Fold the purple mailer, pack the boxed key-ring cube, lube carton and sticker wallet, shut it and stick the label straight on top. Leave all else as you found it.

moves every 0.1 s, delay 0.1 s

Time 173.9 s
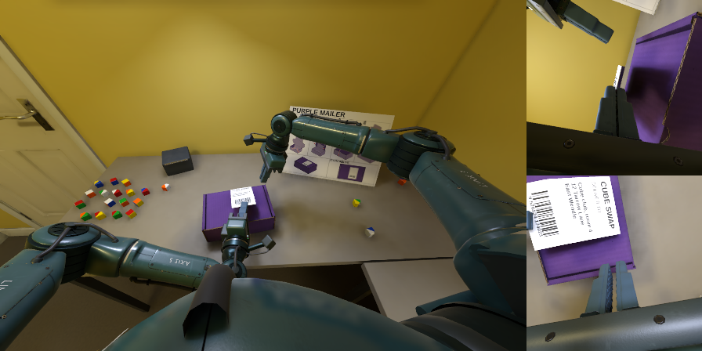C543 R496612358473596496479498598007e572555321 L487614336506513599503599487000e414579282 E487543

R468505492502500495500e468497506 L501513495497500499500
R471507491502500494500e470495504 L500507497
R474508492502500494500 L501503499499500500500
R484516495
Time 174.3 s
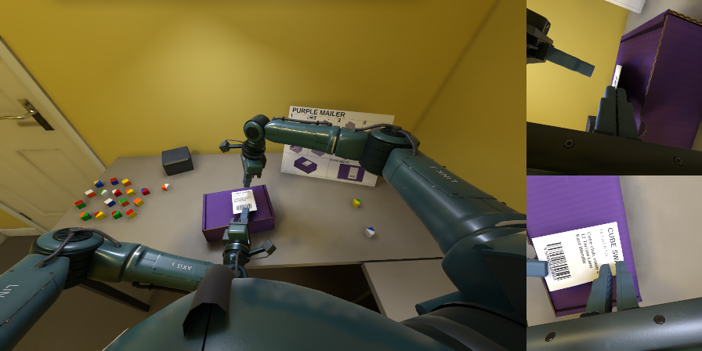C543 R483615355481598497479498598007e558553323 L487618334507516598504599484000e414580281 E487543

R494522498 L500500500
R500522500
R500517500
R500514500
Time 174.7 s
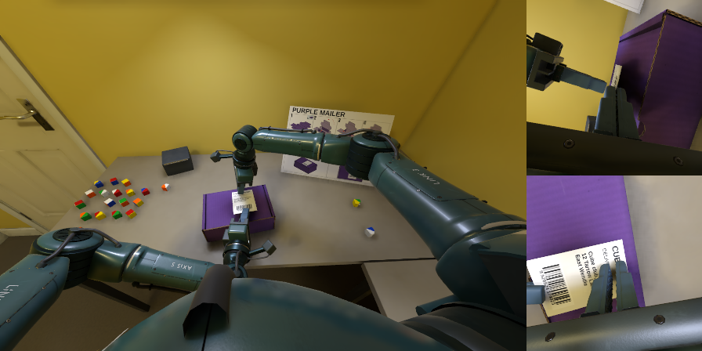C543 R480623354483598498479498598007e556557322 L487619334507517598503599483000e414580281 E487543

R500512501
R500509501
hold
hold
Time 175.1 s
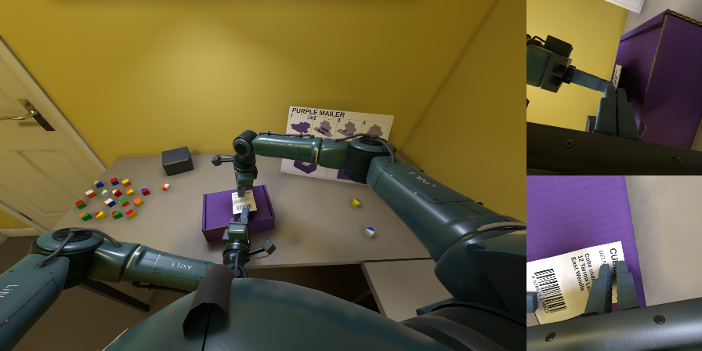C543 R480625354482598498479498598007e555558323 L487619335507516598503599483000e414580282 E487543

L500501501
hold
hold
hold
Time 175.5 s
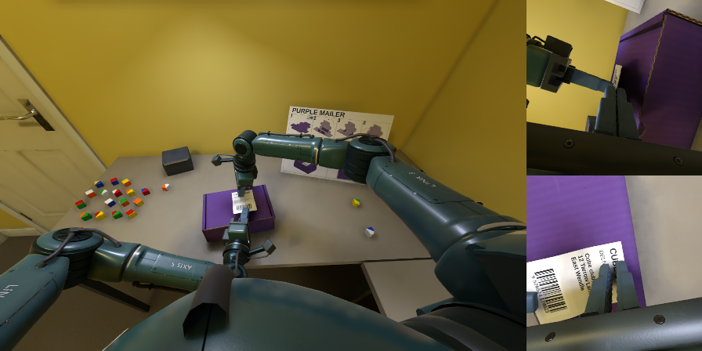C543 R480625355483598498479498598007e555558323 L487619335507516598503599483000e414580282 E487543

L500500501500500500514
hold
hold
hold
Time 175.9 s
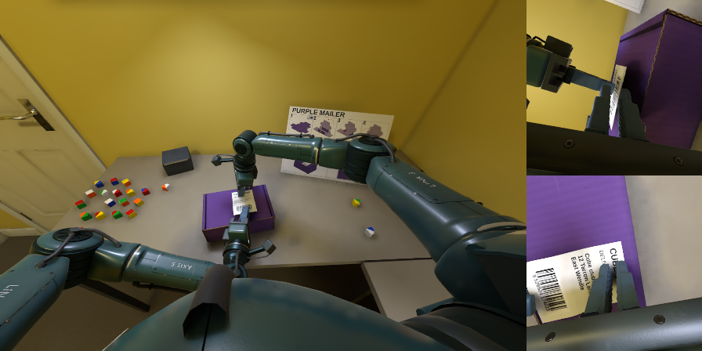C543 R480625355483598498479498598007e555558323 L487619335507516598503599484014e414580282 E487543

L499500498
L496500492
L491499485
L484498482
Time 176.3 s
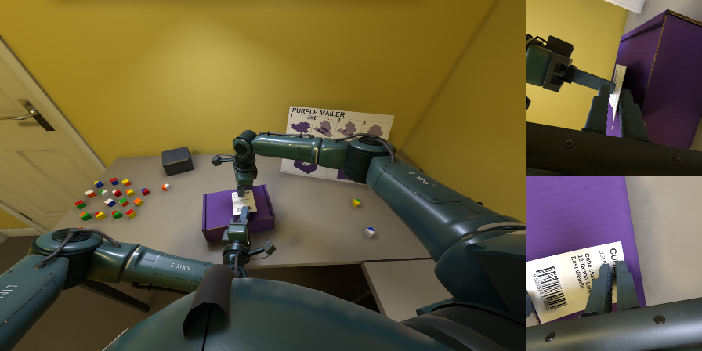C543 R480625355483598498479498598007e555558323 L486618332507516598503599483014e412581280 E487543

R500503499 L478496485
R500492498 L469492492e472486491
R501483494 L463486500e467477491
R503481485 L460482505e464472489
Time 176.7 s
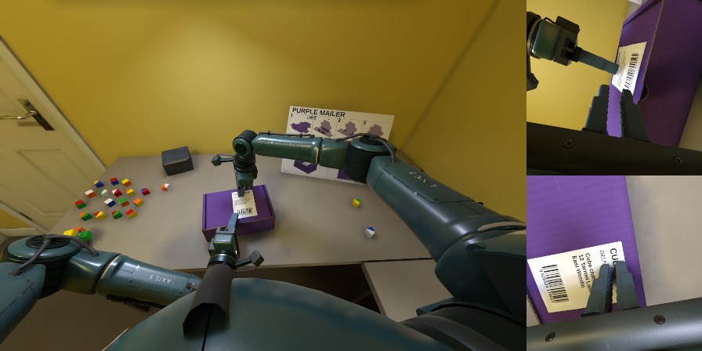C543 R480623354483598498479498598007e557557322 L476616327507516598503599483014e401575276 E487543

R505492478 L459483507e463472484
R505504480 L457486507e464472480
R504511486 L455489505e465473475
R502514492 L454492503e466479467
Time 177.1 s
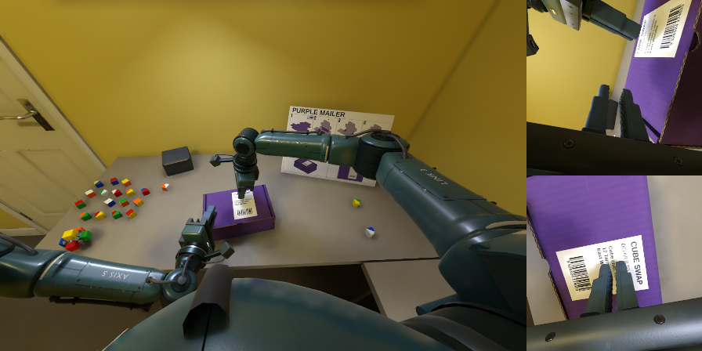C543 R482621346482598498479498598007e561557322 L458609329507516598503599483014e386564268 E487543

R501514497 L453495501e467485459
R500513500 L453496499
R500511500 L461496499
L478498500
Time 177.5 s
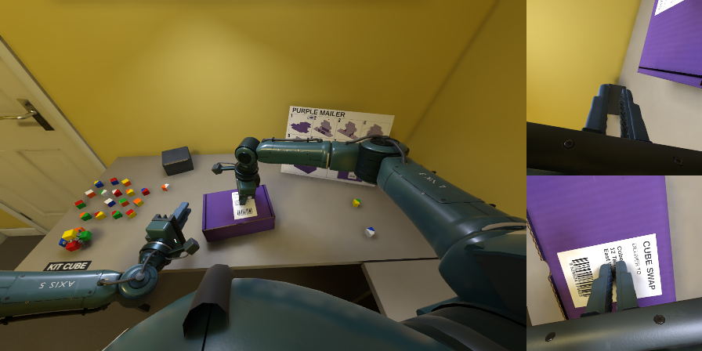C543 R482625345482598498479498598007e561559322 L439607330507516598503599484014e374557252 E487543

L493501501
hold
hold
R500496498
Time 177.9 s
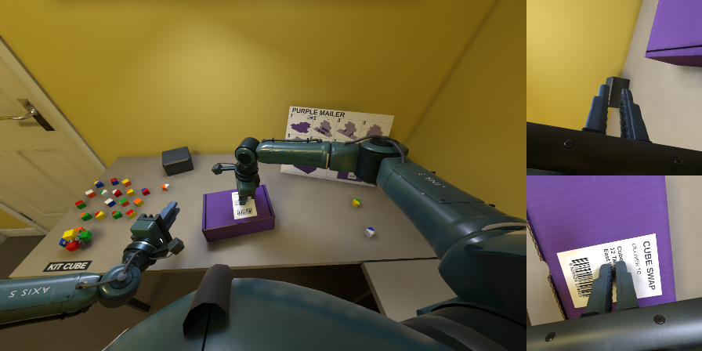C543 R482625345482598498479498598007e561559322 L435606330507516598503599484014e374557251 E487543

R501485495
R502482488
R505489480
R505501479
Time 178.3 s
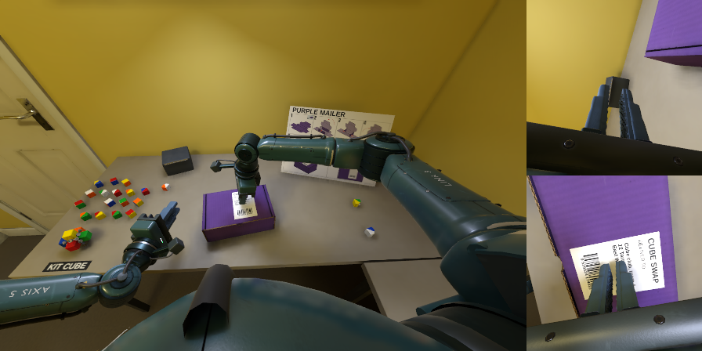C543 R483620340483598498479498598007e564557322 L435606329507516598503599484014e374557251 E487543

R503510484
R501514491
R501513496
R500512500
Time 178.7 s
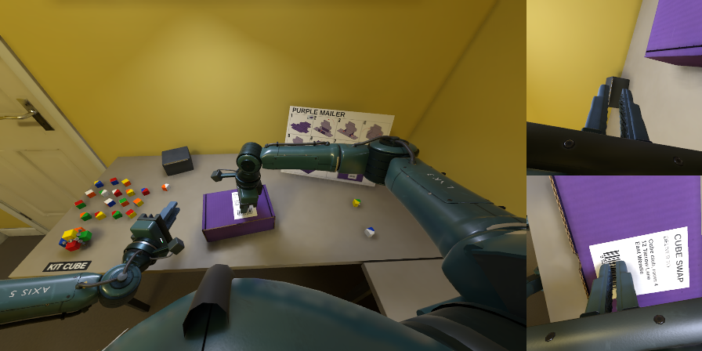C543 R484624335483598498479498598007e566559321 L435606329507516598503599484014e374557251 E487543

R500511501
R500509500
hold
hold
hold
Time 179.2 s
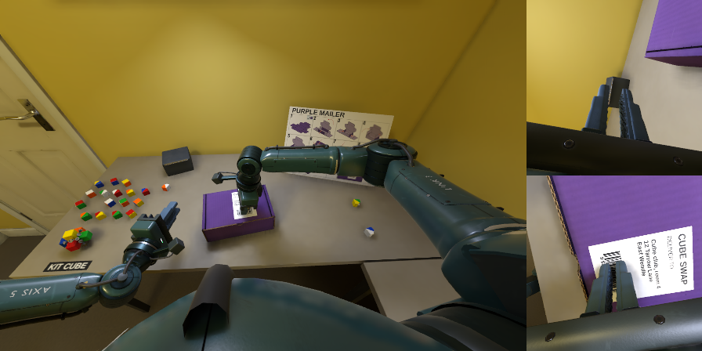C543 R484625336482598498479498598007e566560321 L435606330507516598503599484014e374557251 E487543

R500494499500500500540e500493502 L500501501499500500540
R502479499499501500540 L500501501499500500540
R508467499499502501540 L500499501500500500540
R518467498498504503540 L500499500501500500533
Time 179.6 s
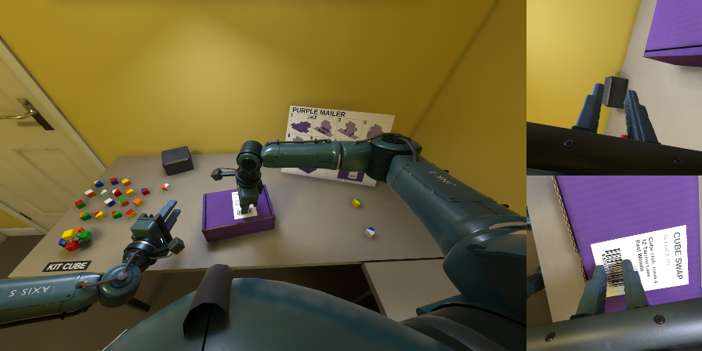C543 R486618335482598498480499598029e568556322 L436606329507517598503598483036e374556251 E487543

R531476500497506505500
R543485502495509507500
R548489502495510507500
R549490502495510507500
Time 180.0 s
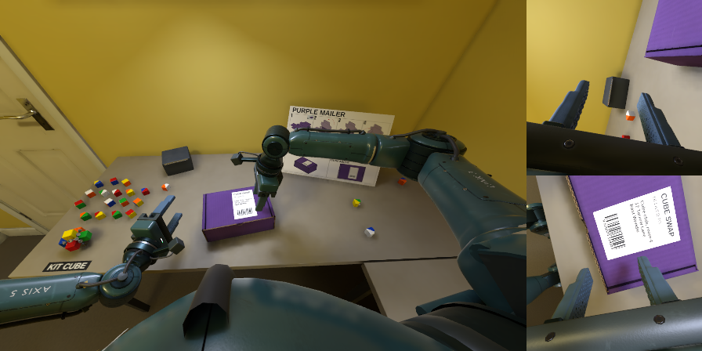C543 R501610336473596495492503600060e587554316 L435606330507516598503599484060e374557251 E487543

R548490501495510507500e551494472
R548491502494510508500e548492469
R548490502494510508500
R545491502495510507500
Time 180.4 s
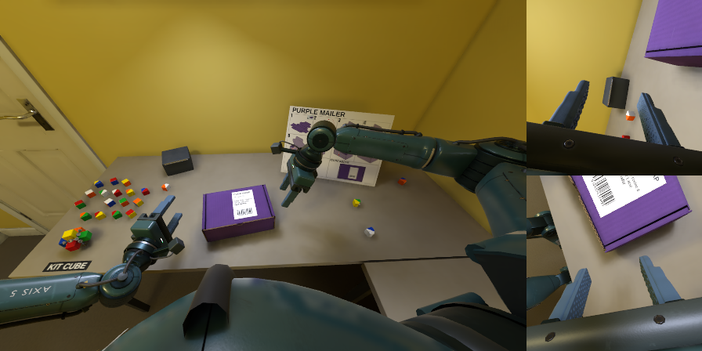C543 R521606336462592493505510599060e607551304 L436606330507516598503599484060e374557251 E487543

R529494501497506504500
R511498500
hold
hold
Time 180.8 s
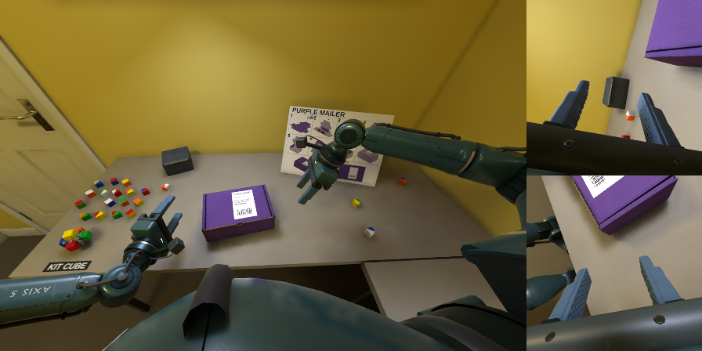C543 R529604337458591493510513599060e613550298 L436606329507516598503599484060e374557251 E487543

hold
hold
hold
hold
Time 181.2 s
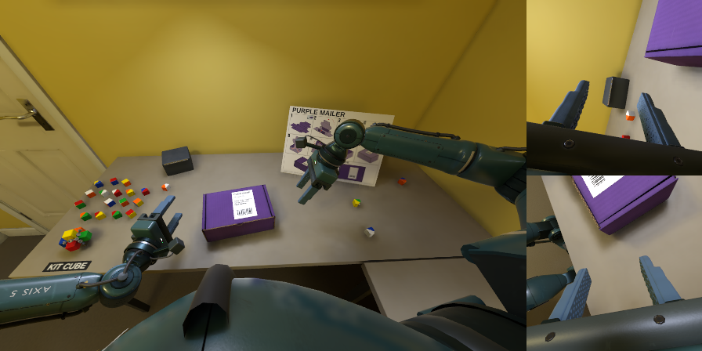C543 R529604337459591493510513599060e613550298 L436606330507516598503599484060e374557251 E487543

hold
hold
hold
hold
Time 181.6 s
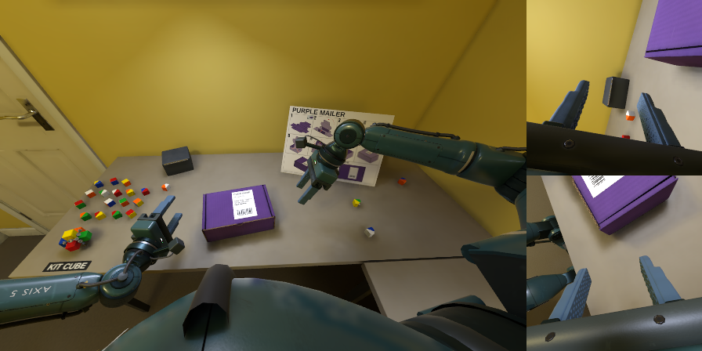C543 R529604337459591493510513599060e613550298 L436606330507516598503599484060e374557251 E487543

done
